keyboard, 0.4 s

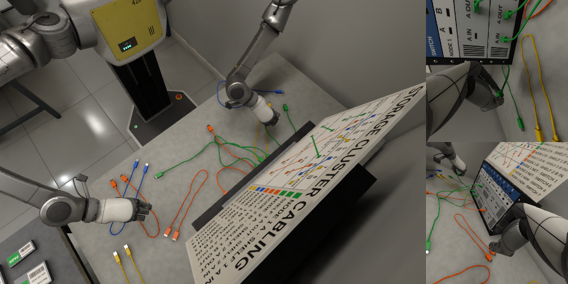R -236 748 75, 25 97 4, 97 -25 -5, 14, tips 15 29 134, 17 72 136, 7 47 80, -11 44 71. L 249 836 455, 63 70 33, -46 1 89, 3, tips 16 -38 134, 17 -66 135, 7 -48 67, -11 -47 60. Base. Camera 941, -1 93 38, 100 1 0

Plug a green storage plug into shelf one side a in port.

L> a27 r23 s46 e31 x3 thumb 1 -3 -2 index 1 3 -2
